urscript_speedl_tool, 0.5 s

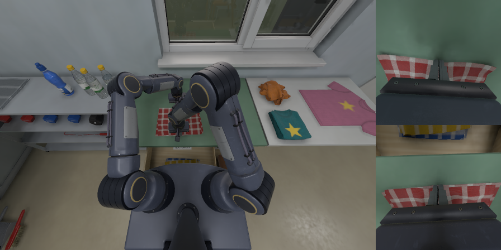R -49 707 340, 0 100 6, -100 0 -7, 2. L -66 707 546, 1 100 -5, 100 0 7, 2. Base. Head 0 60. Camera 1481, 0 87 50, 100 0 0

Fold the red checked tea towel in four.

speedl(in_tool([-0.003, -0.001, -0.010, 0.00, 0.00, 0.00]), a=5) # right
rq_move(255) # right
speedl(in_tool([0.000, 0.000, 0.000, 0.00, 0.00, 0.00]), a=5) # left
rq_move(255) # left
set_base([0.000, 0.000, 0.000])
set_head([0.00, 0.00])
